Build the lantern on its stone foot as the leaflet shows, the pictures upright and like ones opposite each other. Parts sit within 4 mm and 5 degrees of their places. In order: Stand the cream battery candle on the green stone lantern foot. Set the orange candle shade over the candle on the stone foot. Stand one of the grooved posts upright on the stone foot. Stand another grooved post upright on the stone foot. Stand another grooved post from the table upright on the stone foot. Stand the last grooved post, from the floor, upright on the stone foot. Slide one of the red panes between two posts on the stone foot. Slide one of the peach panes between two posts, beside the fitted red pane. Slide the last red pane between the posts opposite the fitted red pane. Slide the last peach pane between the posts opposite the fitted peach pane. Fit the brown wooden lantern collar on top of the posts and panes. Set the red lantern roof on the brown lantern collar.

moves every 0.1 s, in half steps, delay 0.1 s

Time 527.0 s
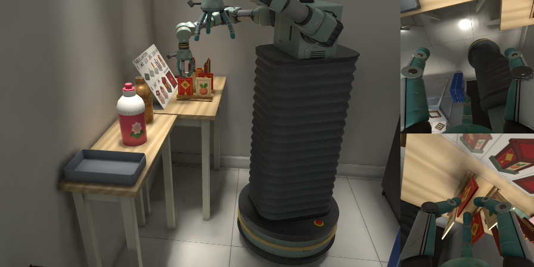C527 R480644723500600500515500599025t500479646i518511646m482510646e541568756 L515564599500600500481500598142t500582647i571459647m429459647e552518540

Rt500497501
R502502498
R502498498
hold
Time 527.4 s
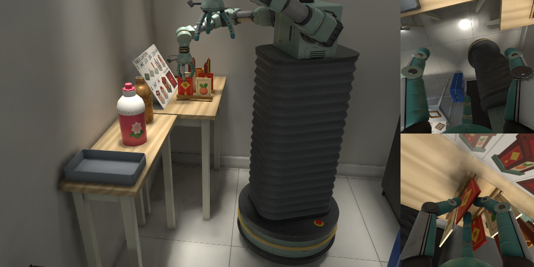C527 R480648723499600500515500599026t500479647i519511646m481511646e541570756 L515564599500600500481500598142t500582647i571459647m429459647e552518540

hold
Rt500505500i496498500m504498500
hold
Rt500505500i496498500m504498500
Rt500505500i496498500m504497500
Rt500505500i496498500m504498500
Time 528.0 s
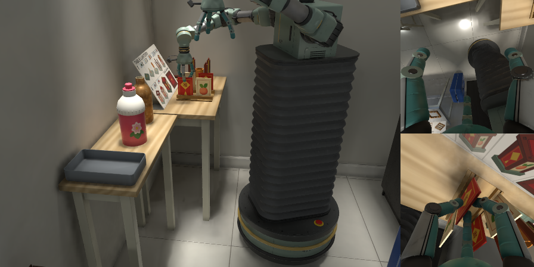C527 R480648723499600500515500599018t500483647i515509646m485509646e541570756 L515564599500600500481500598142t500582647i571459647m429459647e552518540

Rt500505500i496497500m504497500
Rt500505500i496497500m504498500
Rt500505500i496497500m504497500
Rt500500499i495497500m500499500
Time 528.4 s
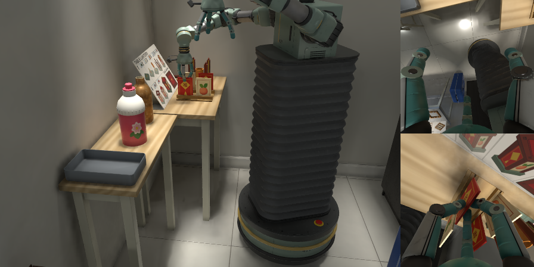C527 R480648723499600500515500599009t500488647i511507647m489507647e541570756 L515564599500600500481500598142t500582647i571459647m429459647e552518540

Ri495497499
Ri494496499m499500499
Rt500505498i496497497m505497498
Rt500510496i491494494m511494495
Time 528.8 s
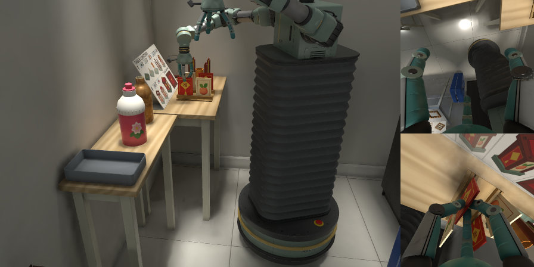C527 R480648723499600500515500599006t500487647i507505647m489506646e541570756 L515564599500600500481500598142t500582647i571459647m429459647e552518540

Rt500515493i486491489m516491490
Rt500515493i485490489m514491491
Rt500514493
hold
Ri486489490
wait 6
R504476500
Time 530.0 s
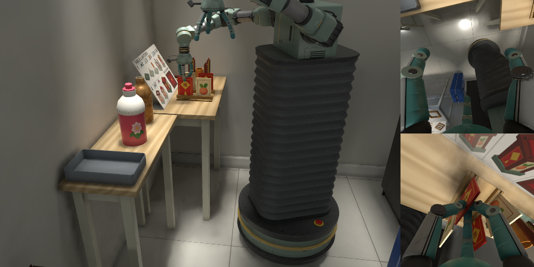C527 R480648723499600500515500599001t500490646i505505646m493505645e541570756 L515564599500600500481500598142t500582647i571459647m429459647e552518540

R504454500500502500500
R504418498500510500500i487489490m512490492
R504388500498522500500
R504362506498538500500
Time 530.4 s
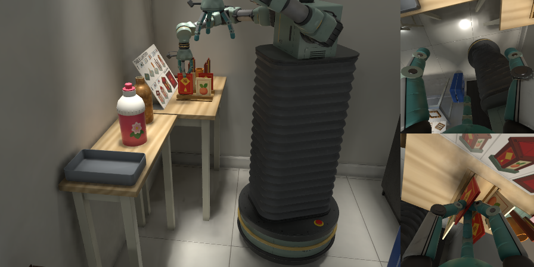C527 R480638723499600500520500598001t500490646i505505646m493505645e542566757 L515564599500600500481500598142t500582647i571459647m429459647e552518540

R505350516498552500500
R509358547498568502500
R517376581498580502500
R522404615498588502500
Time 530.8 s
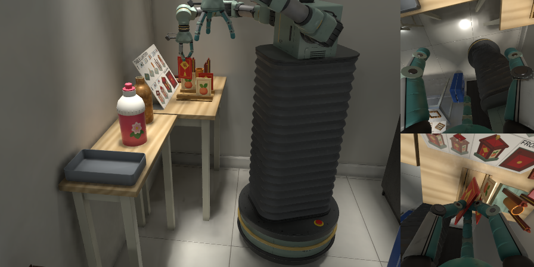C527 R481618728498600499547502588001t500490647i505505646m493505645e544559760 L515564598500600500481500598142t500582647i571459647m429459647e552518540

R524428638498592502500t501514492i488488490
R526444648498592502500
R526452652498590502500
R526454652500590502500
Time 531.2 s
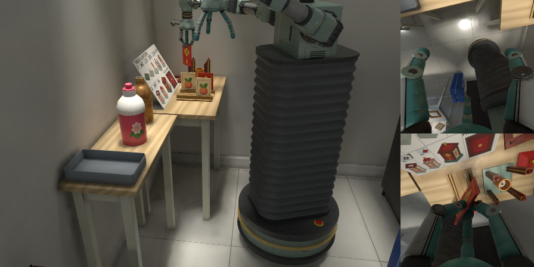C527 R484606750496600498585504553001t500490647i505505646m494505645e554555766 L515564599500600500481500598142t500582647i571459647m429459647e552518540

R526456650500590502500t500513493i486490490m513491491
R526470642500588502500
R525488628500582502500
R519514591500564502500
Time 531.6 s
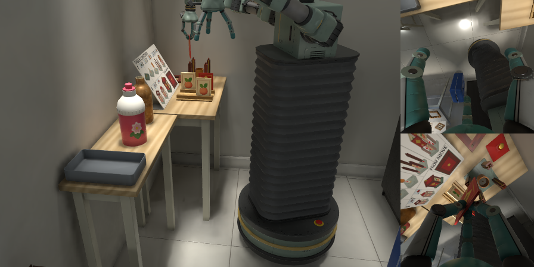C527 R488600775495600499600505505001t500490647i505505646m494505645e560554770 L515564599500600500481500598142t500582647i571459647m429459647e552518540

R511530551502542502500
R505528516
R504516502502508500500
R502502498
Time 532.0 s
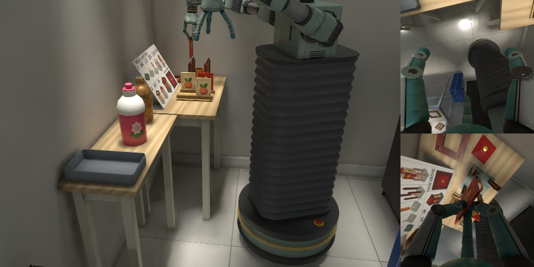C527 R489605784494600501598506481001t500490647i505505646m494505645e562556770 L515564599500600500481500598142t500582647i571459647m429459647e552518540

hold
hold
hold
hold
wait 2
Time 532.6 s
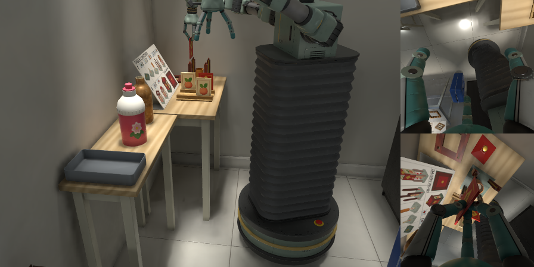C527 R489605784495600501598506481001t500490647i505505646m494505645e562556770 L515564599500600500481500598142t500582647i571459647m429459647e552518540

R504504496
R504514498498498500500
R506522498
R504524500
R504516498
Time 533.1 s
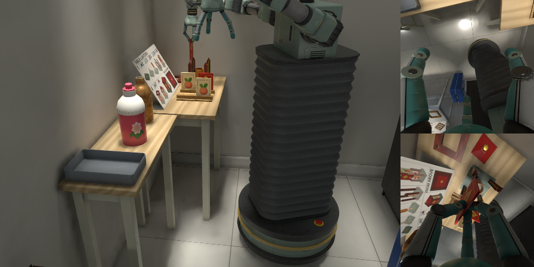C527 R489608784495600500598505481001t500490647i505505646m494505645e562557771 L515564599500600500481500598142t500582647i571459647m429459647e552518540

hold
hold
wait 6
R502498498
R502500498
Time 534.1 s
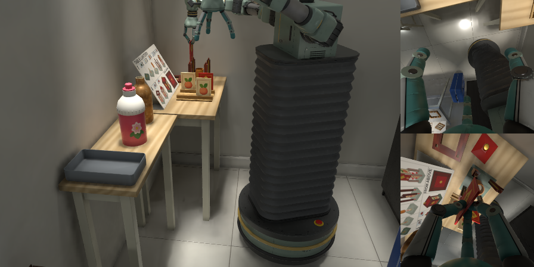C527 R489610784495600500598505482001t500490647i505505646m494505645e562557771 L515564599500600500481500598142t500582647i571459647m429459647e552518540

R502504498502500500500
R502506498
R504508496
R504508498
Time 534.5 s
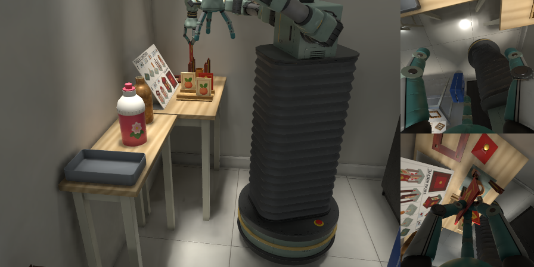C527 R489611784495600501598505482001t500490647i505505646m494505645e562558771 L515564599500600500481500598142t500582647i571459647m429459647e552518540

R504506498
hold
hold
hold
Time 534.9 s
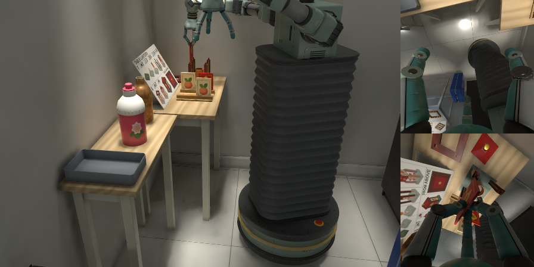C527 R489612784495600501598505482001t500490647i505505646m494505645e562558771 L515564599500600500481500598142t500582647i571459647m429459647e552518540

hold
hold
R502512498
R502530498
R502556498
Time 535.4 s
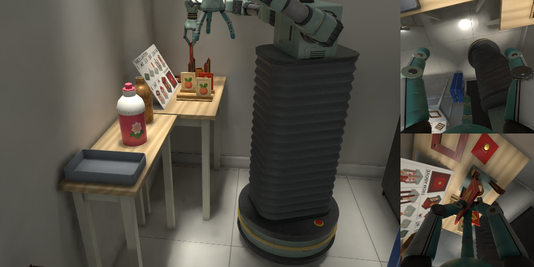C527 R489615784495600501598505482001t500490647i505505646m494505645e562559771 L515564599500600500481500598142t500582647i571459647m429459647e552518540

R502576498
R504592496
R504596496
R504592498
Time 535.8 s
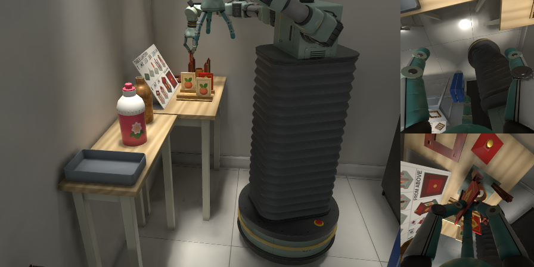C527 R489627784495600501598505482001t500490647i505505646m494505645e562561771 L515564599500600500481500598142t500582647i571459647m429459647e552518540

R502580498e478520491
R502562498
R502540498
R504520498
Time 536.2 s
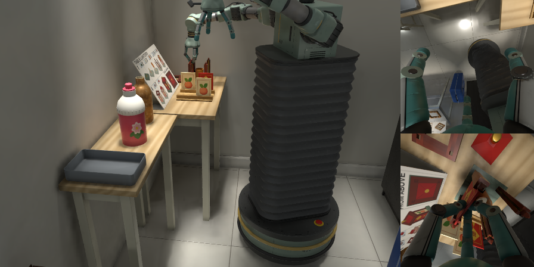C527 R489640784495600501598505482001t500490647i505505646m494505645e560565770 L515564599500600500481500598142t500582647i571459647m429459647e552518540

hold
hold
hold
R502496498
hold
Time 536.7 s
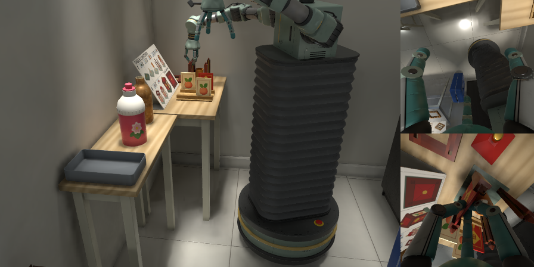C527 R489642784495600501598505482001t500490647i505505646m494505645e560566770 L515564599500600500481500598142t500582647i571459647m429459647e552518540

Rt500507497i493494496m507495496
R502494498t500499500i499500500m501500500
Rt500498500i501501500m499501500
R502492498t500498500i502501500m498501500
R502490498t500497499i503502499m497502499
R502484498t500493499i508504500m493504500
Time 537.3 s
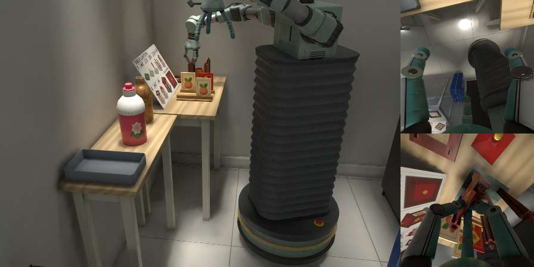C527 R489642784495600501598505482005t500487647i507506646m492506646e560566770 L515564599500600500481500598142t500582647i571459647m429459647e552518540

R504464498500494500500t500490500i512506500m490505501
R504434498500486500500t500492500m491504501
R501420484500466500500i507503500
R496428460500440498500m497501500
